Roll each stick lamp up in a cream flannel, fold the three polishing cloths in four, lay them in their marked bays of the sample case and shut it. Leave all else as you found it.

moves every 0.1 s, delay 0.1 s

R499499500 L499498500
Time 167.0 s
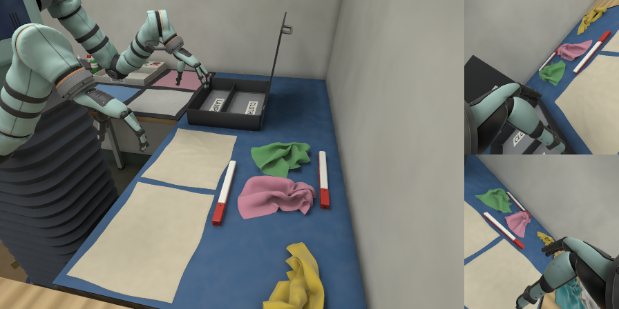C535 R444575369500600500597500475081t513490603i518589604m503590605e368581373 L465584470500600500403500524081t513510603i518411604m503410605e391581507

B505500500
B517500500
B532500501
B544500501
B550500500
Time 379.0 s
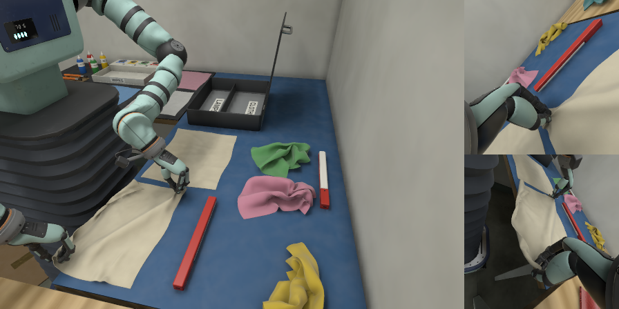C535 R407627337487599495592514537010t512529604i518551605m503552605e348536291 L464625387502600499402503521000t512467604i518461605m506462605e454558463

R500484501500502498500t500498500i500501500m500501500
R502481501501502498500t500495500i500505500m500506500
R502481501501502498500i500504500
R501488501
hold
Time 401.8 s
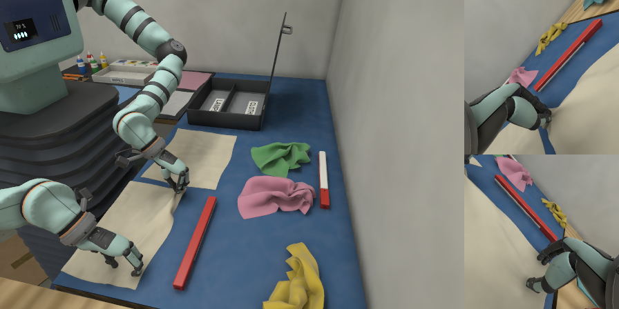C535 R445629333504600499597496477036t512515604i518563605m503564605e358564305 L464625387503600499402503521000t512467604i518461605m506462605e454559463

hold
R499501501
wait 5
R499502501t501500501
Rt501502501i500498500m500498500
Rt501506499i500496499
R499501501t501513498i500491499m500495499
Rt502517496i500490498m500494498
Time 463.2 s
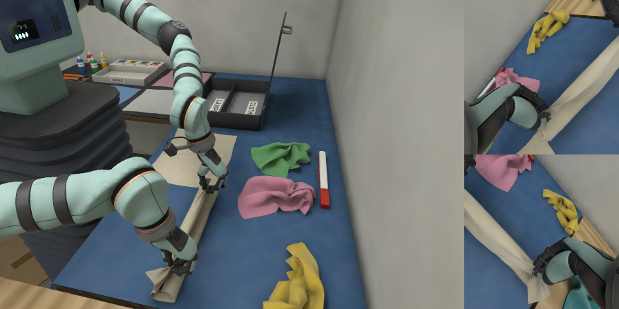C535 R473618328462592508590538481000t513535603i518546605m503545603e396560311 L485617379466594508409465523000t514465603i518452604m503452604e459544450

R510508499500500504500 L511510498500500502500
R508508499501500503500 L510510499500500501500
R506507499501500503500 L507508499501500501500
R504504500 L503504500
hold
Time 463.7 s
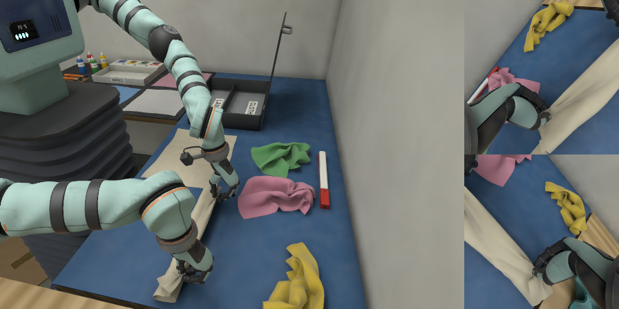C535 R478623326454588510587547481000t513535603i518546605m503545603e405559316 L490622378462592510411460523000t514465603i518452604m503453604e454546441

L499499502
hold
L499498502
R499500501499500499500 L500499502499500499500
R501503500499500496500 L501503501499500497500
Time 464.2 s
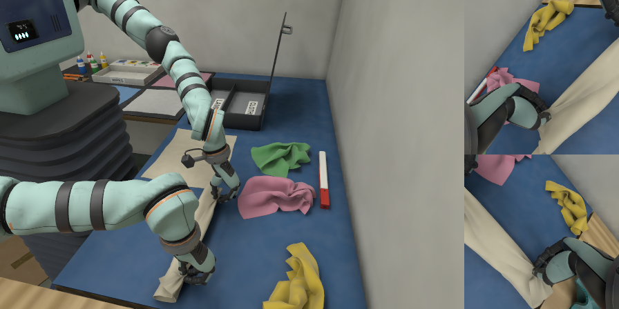C535 R478623326454588509586547481000t513535603i518546605m503545603e406559317 L491623378462592510411461523000t514465603i518452604m503453604e453546441

R502504500499500492500 L502506501499499495500
R502505500498500490500 L503506501498499494500
R502504500498500490500 L503504501498500493500t500494498i499504499
R503502501498500489500t500503499i499497499m500501501 L502502501498500491500t500496499i500503499m501500500
R502501501497500488500t500494501i500505500m500506501 L502501501497500490500t500497499
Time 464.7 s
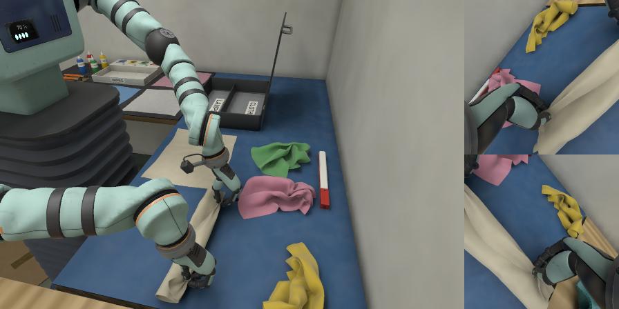C535 R480626326467594507592534480000t513535603i518546605m503545603e402562316 L493626377470595507408469523000t514465603i518452604m503453604e453547441

R502500501497500488500t500491502i500507501m500507502 L501500500497500490500t500501500i500500499m500498501
R502499501497500488500t500489502i500508501m500507501 L502500500497500490500t499508501i500495500m499494501
R502499500498500488500t500490501i500508501m500507501 L502500500497500489500t499513502i500491501m499492501
R503500500498500488500t500495500i500505500m500504500 L502499500497500489500t499510502i500493502m500495501
R505499502497500488500t500497500m500503500 L503499499497500489500t500508501i500495501m500496501
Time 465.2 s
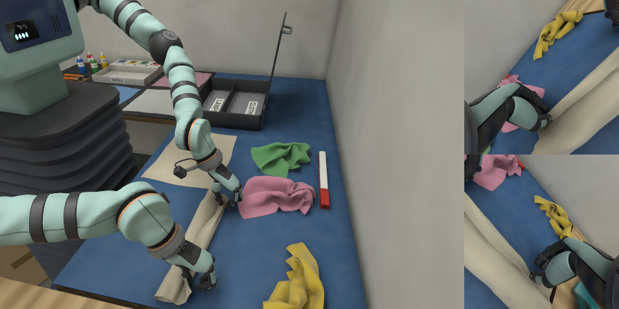C535 R483627326489599502597512479016t513525605i518554606m503554605e394565314 L495627377490599502403489524010t513471604i518448604m503447605e454549445

R506499502497500488500t500498500i500502500m500502500 L505499497497500488500m500497500e497501496
R507499502497500488500 L505499496497500488500
R507499503498500489500 L505499496497500489500i500499500
R506499503498500490500 L504499497497500491500i500499500
R504499502498501493500 L503499498498500493500
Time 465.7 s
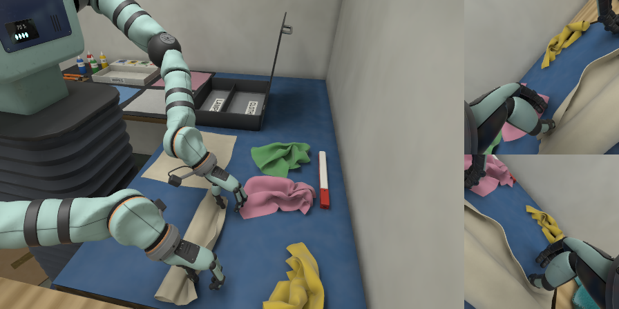C535 R487628326511599498597489479023t513521604i518557605m503557605e389569317 L499628374511599497404512524023t513478605i518443605m503443605e452551444

hold
hold
hold
R500494501500499500500t500499500i500501500m500501500 L500494501t500501500i500499500
R502490501 L501489500t500502500m500499500
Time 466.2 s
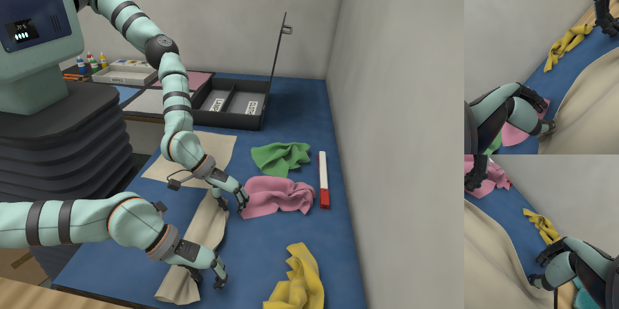C535 R489628326517599496596483479023t513521604i518557605m503557605e388571318 L500628373517598495405518524024t513479605i518443606m503442605e451552444

R502488501 L501487500
R501486501t500498500i500502500m500502500 L500486501t500502500i500498500m500498500
R496485503500500501500t500496500i500503500m500504500 L495485501501500502500t500503500i500497500m500497500
R490484506501500502500t500497500i500502500m500502500 L488485502501500504500t500502500i500498500m500498500
R484484509501500505500t500495500i500505500m500505500e493495491 L482485503501499505500t500505500i500495500m500495500e508493508
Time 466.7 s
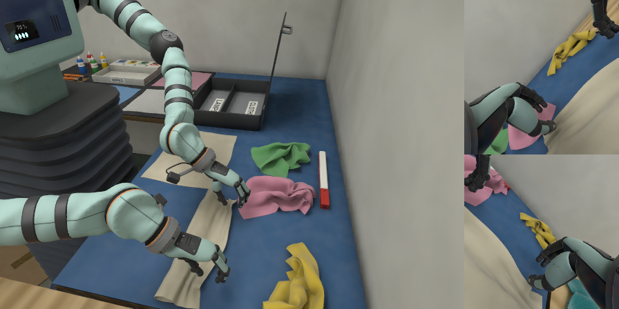C535 R489622326516599496596484479028t512519604i518560605m503560605e388569316 L500622373516599496404516524028t512481605i518440606m503441605e454549446

R480485511501500506500t500498500i500502500m500502500 L478485503501499506500t500502500i500498500m500498500e507493507
R481487510501500506500t500494500i500506500m500506500 L478487503502499506500t500507500i500494500m500493500e505495506
R484490508501500506500i500505500 L482489503502499505500t500505500m500495500
R491494505 L489493502
R497496503
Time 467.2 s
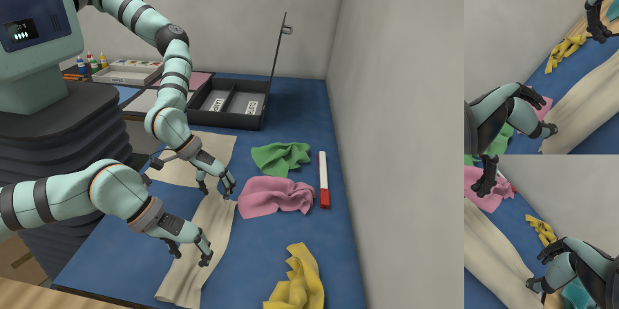C535 R479615331506600498598493479040t512513604i518566606m503566605e384568312 L489615374506600498403507523041t512487605i518434606m503434605e458546450

Li500499500
hold
Rt500498500i500502500m500502500 L499499501t500502500i500498500m500499500
R498500502 L498500501500500501500
R497502502501500501500i500501500 L496502501
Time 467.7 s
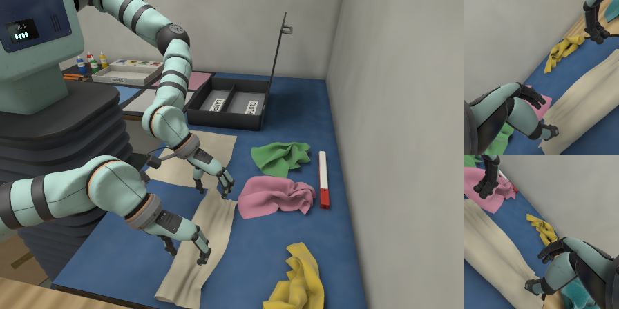C535 R479615331505600498598494479045t512511604i518568606m503568605e383568312 L488615374505600499403506523045t512489605i518432606m503432605e458546451

R496502503 L496503501
R496502503 L496503502
R496503502 L495502502500500501500
R495502502500501501500 L495502502
R495502502t501498500i500502500m500502500 L496503501t501502500i500498500m500498500
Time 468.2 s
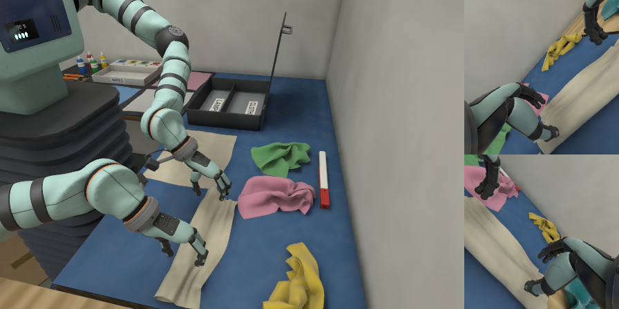C535 R477617332504600500598496479046t512510604i518569606m503569605e382569313 L486617374504600499403504522047t512490605i518431606m503431605e457547451

R496503503 L496503501
R496503502 L496503502500500501500
R497503502t500499500 L497503502
R497503502500500501500 L497503501
R496503502 L497503501
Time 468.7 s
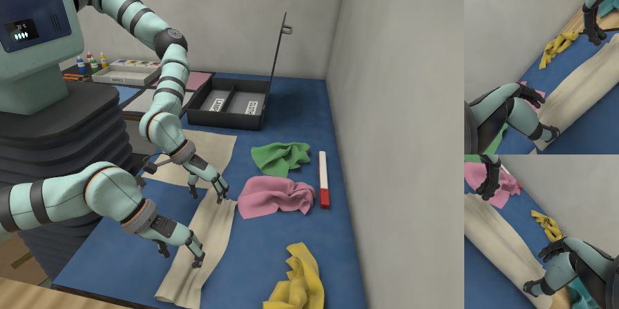C535 R475620333503600500598497478050t513508604i518571606m503571605e381570313 L485620374503600499403503523050t513492605i518429606m503430605e456549450

R496503502 L497503502500500501500
R497503502500501500500i500499500m501500500 L497503502
R498503501 L498503502
R499504501 L499504501
R499504502 L499504501
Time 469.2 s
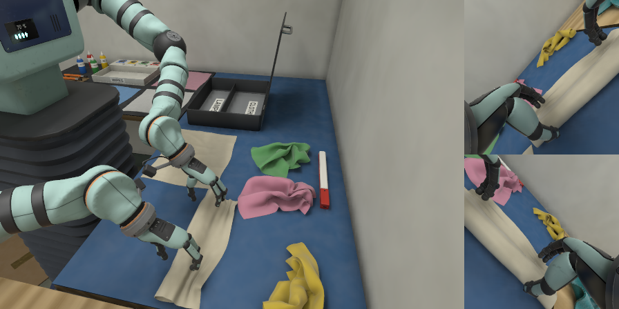C535 R474622333503600500597497477050t513508604i518570606m504571605e380570314 L484622375502600499403502523050t513492605i518429606m503430605e455550450

R499504502t500502500 L499504501t500499500
R499504501t500501500m500499500 L499504501i500501500
R499504501 L499504501
R499504501 L499504501
R499503501 L499504502m500501500
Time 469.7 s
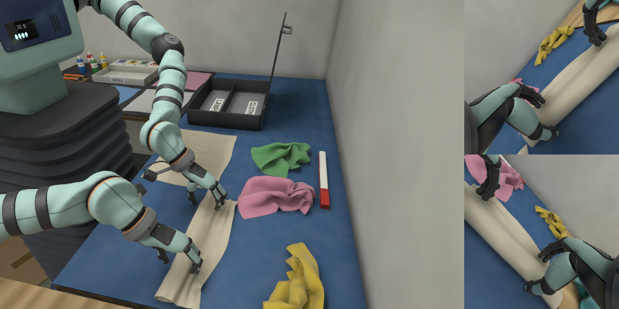C535 R474626333503600500597498477049t513509604i518570606m504570605e380571315 L483626375502600499403502523049t513491605i518430606m503430605e454552449

R499503501 L499504502
R499504501 L499503501
L499501501
L499500501
L499499501
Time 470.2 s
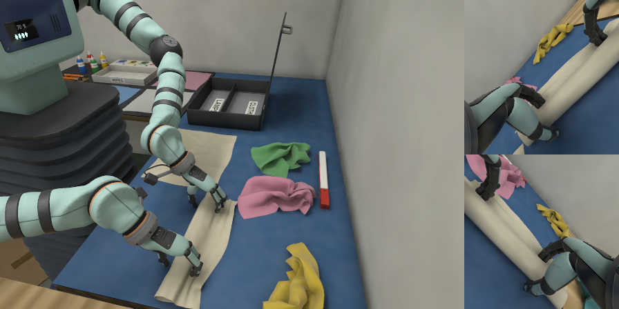C535 R474628333502600500597498477049t513509604i518570606m504570605e380572316 L483628375502600499403502523049t513491605i518430606m503430605e453553448

hold
Rt500502500i500498500m500498500 Lt500498500i500502500m500502500
Rt500503500m500499500 Lt500497500m500501500
Rt500508500i500496500m500498500 Lt500493500i500504500m500503500
Rt500501500i500499500m500499500 Lt499500500i500501500m501500500
Rt500505500i500496500m500497500 Lt500496500i500503500m500502500
Rt500501500i500498500m500498500 Lt500499500m500502500
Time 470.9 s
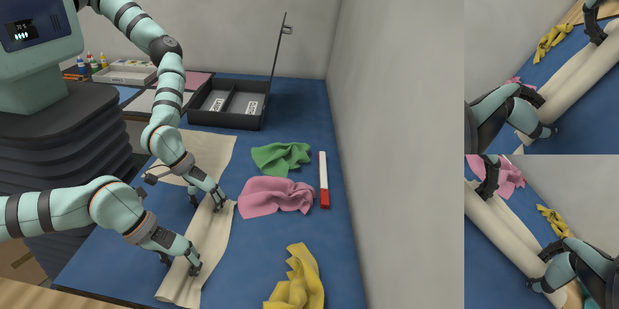C535 R474628333503600500597497477040t513514605i518566606m504567605e380572316 L483628375502600499403502523041t513487605i518434606m503433605e453553448

Rm500499500 Lt500497500m500501500
Rt500507499i500495499m500497499 Lt500492499i500505499m500503499
Rt500512498i500492499m500496499 Lt500497500i500503500m500504500
Rt501514497i500491498m500495499 Lt500498500i500503500m500502500
Rt501511498i500492499m500495500 Lt500494499i500505500m500503500
Rt500507499 Lt501488497i500509498m500504499
Rm500497500 Lt501488497m500505499
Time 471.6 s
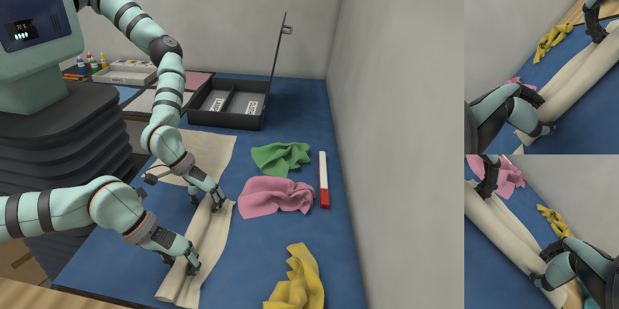C535 R474628333503600500597497477025t513523603i518560605m504562604e380572316 L483628375502600499403502523031t513482604i518439605m503437605e453553448

Rt500509498i499492498m500496499 Lt501490497i499508498m500505499
Ri499491498
Rt501510497m500496499 Lt500491498
Lm500503500
Ri500491498 Lt501490498
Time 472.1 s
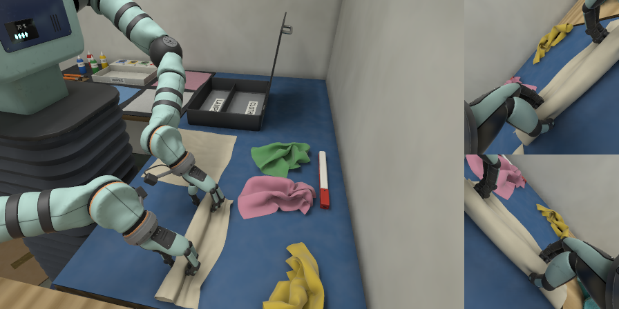C535 R474628333503600500597498477024t513523604i518560605m504560605e380572316 L483628375502600499403502523023t513477603i517442605m503441604e453553448

Lt501489498i500508499
Li500509498m500503499
Lt501488497m500504499
Li500510498
hold
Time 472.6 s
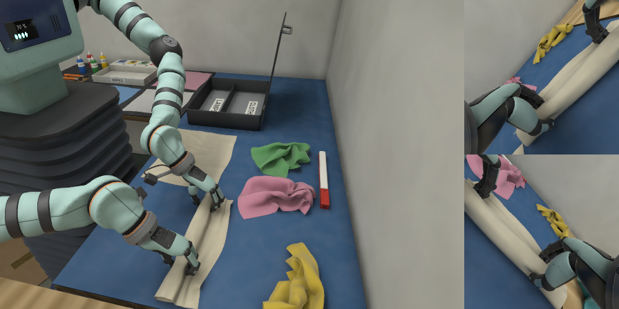C535 R474628333503600500597497477024t513523604i518559605m504560605e380572316 L483628375502600499403502523023t513477604i517442605m503442605e453553448

Lm500504499
Lt501487497
Lm500505499
hold
Lt501486496i500510497
hold
R499496501 L499496501
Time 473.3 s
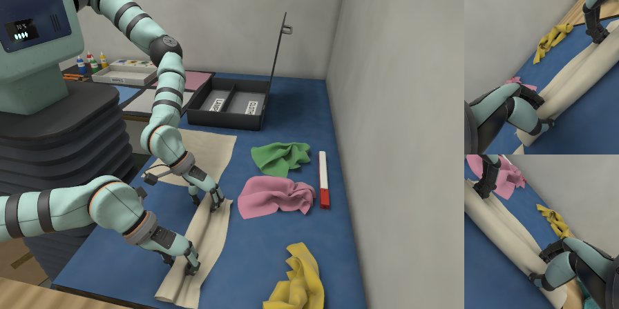C535 R474628333503600500597497477024t513523604i518559605m504559605e380572316 L483628375502600499403502523022t513477604i518443605m503442605e453553448

R499492501 L499492501500501499500
R500488501 L499489501e505493501
R499486501 L499487502
R497484502 L498483502
R495481502 L496480502
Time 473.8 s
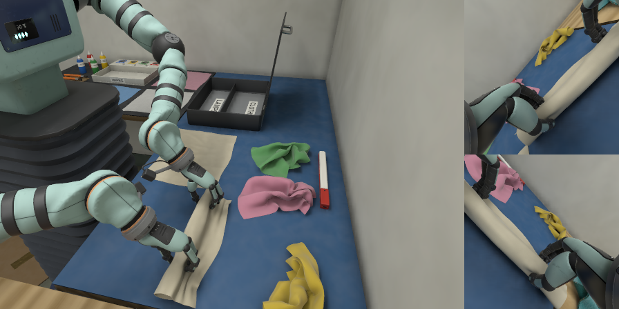C535 R474624333503600500597497477024t513523604i518559605m504559605e380571315 L483624375503600499403503523022t514478604i518443605m503443605e455551450

R493479503 L493480503
R490481504 L490481504
R485485505 L485485505
R479489506500500501500e487497493 L479489506e503500505
R473492508500500502500 L472492508501500501500e501502505
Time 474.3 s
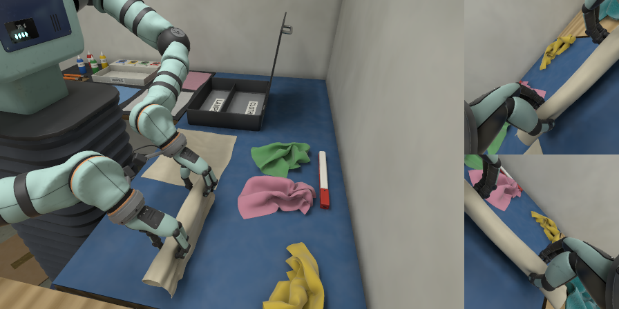C535 R469615334503600500597497477024t513523604i518559605m504559605e375570312 L479615376503600499403503524022t513478604i518443605m503442605e458549454

R467493510500500502500 L467493510501500502500e499506506
R462494511500500502500 L462494511501500503500e496509506
R459495511501500503500 L459495511501500503500e494511505
R460496511501500503500 L459496511501500503500e493511503
R462498511500500503500 L461498511e492512502
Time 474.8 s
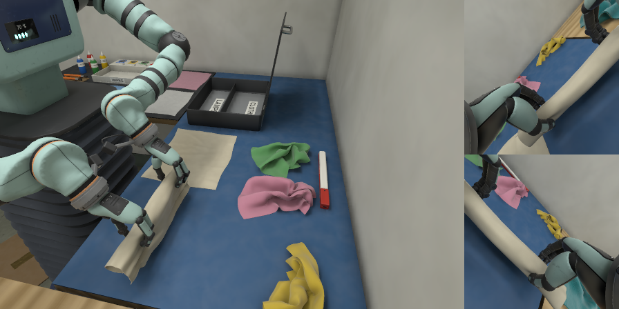C535 R450612339499600500597501477024t513523604i518559605m504559605e362568309 L460612381499600500403499524022t513478604i518443605m503442605e457552457

R465500510500500503500 L464500510501500502500e491513501
R468502509501500503500 L467502509501500503500e490513500
R470504508 L470504509e489513500
R471506508500500502500 L471507509501500502500e488513499
R474507508500500502500 L473507508e489512499
